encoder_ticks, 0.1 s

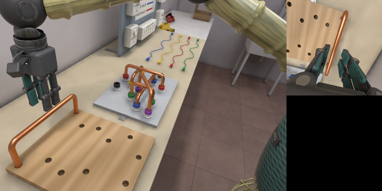R joints 115 -3 67 67 123 80 -33, 801 240 142, 0 -1 -100, 100 8 0, 34. Torso joints 562. Camera 415 516 479, 29 -76 -58, -89 -43 12
3355,2013,2805,2806,3446,2955,1669,34,562

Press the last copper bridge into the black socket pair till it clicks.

3355,2014,2805,2806,3446,2955,1669,34,562
